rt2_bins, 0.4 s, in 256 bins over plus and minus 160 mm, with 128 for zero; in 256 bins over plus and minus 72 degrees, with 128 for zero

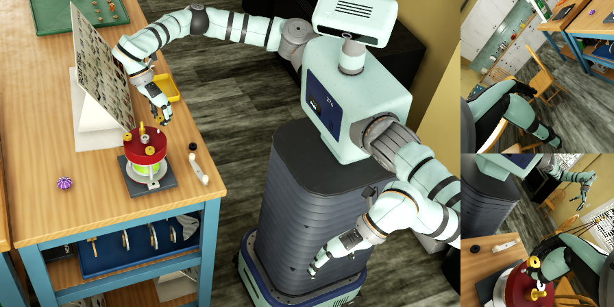R 537 -154 190, 0 -1 -100, -39 92 -1, 17, tips 12 26 104, 20 55 105, 5 56 105. L 357 449 248, 0 0 -100, -100 0 0, 81, tips 13 10 103, 18 -89 104, 3 -90 105. Base. Camera 854 865 1188, -33 -60 -73, -91 40 8

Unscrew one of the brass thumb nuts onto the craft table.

0 81 106 92 128 128 75 249 129 132 127 127 127 127 128 126 127 127 127 129 128 128 128 0 128 128 128 128 128 128 128 128 128 128 128 128
